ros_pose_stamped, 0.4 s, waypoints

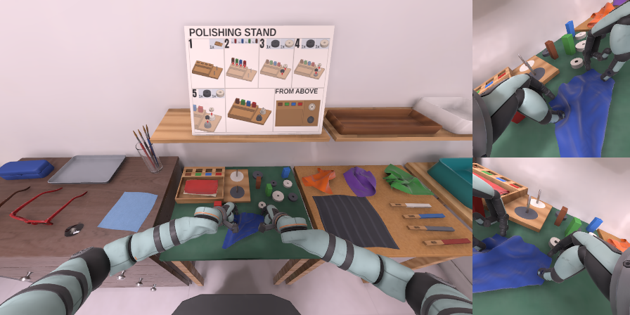R 428 -107 18, 7 37 -93, 99 -17 0, 17, tips 13 18 104, 13 60 105, 6 36 62. L 431 1 18, -6 -34 -94, -98 17 0, 18, tips 13 -18 105, 13 -60 106, 5 -37 62. Base. Head 0 37. Camera 140 -1 641, 72 0 -69, 0 -100 0
right_pose: {position: {x: 0.4284, y: -0.1066, z: 0.0176}, orientation: {x: -0.750, y: -0.634, z: -0.146, w: 0.121}}
right_gripper: {position: 0.0173}
right_thumb: {thumb_x: 0.0129, thumb_y: 0.0182, thumb_z: 0.1042}
right_index: {index_x: 0.0129, index_y: 0.0600, index_z: 0.1054}
right_middle: {middle_x: 0.0057, middle_y: 0.0361, middle_z: 0.0619}
left_pose: {position: {x: 0.4310, y: 0.0013, z: 0.0177}, orientation: {x: 0.633, y: -0.754, z: 0.112, w: 0.134}}
left_gripper: {position: 0.0176}
left_thumb: {thumb_x: 0.0127, thumb_y: -0.0184, thumb_z: 0.1046}
left_index: {index_x: 0.0128, index_y: -0.0603, index_z: 0.1056}
left_middle: {middle_x: 0.0053, middle_y: -0.0368, middle_z: 0.0624}
base: {forward: 0.0000, left: 0.0000, turn_left: 0.000}
head: {pan: -0.002, tilt: 0.650}

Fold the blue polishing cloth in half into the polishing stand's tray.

right_pose: {position: {x: 0.4253, y: -0.1061, z: 0.0112}, orientation: {x: -0.750, y: -0.634, z: -0.146, w: 0.121}}
right_gripper: {position: 0.0180}
right_thumb: {thumb_x: 0.0133, thumb_y: 0.0179, thumb_z: 0.1044}
right_middle: {middle_x: 0.0057, middle_y: 0.0361, middle_z: 0.0620}
left_pose: {position: {x: 0.4271, y: 0.0025, z: 0.0112}, orientation: {x: 0.633, y: -0.754, z: 0.112, w: 0.134}}
left_gripper: {position: 0.0179}
left_thumb: {thumb_x: 0.0122, thumb_y: -0.0181, thumb_z: 0.1049}
left_index: {index_x: 0.0127, index_y: -0.0603, index_z: 0.1056}
left_middle: {middle_x: 0.0053, middle_y: -0.0369, middle_z: 0.0625}
base: {forward: 0.0000, left: -0.0001, turn_left: 0.000}
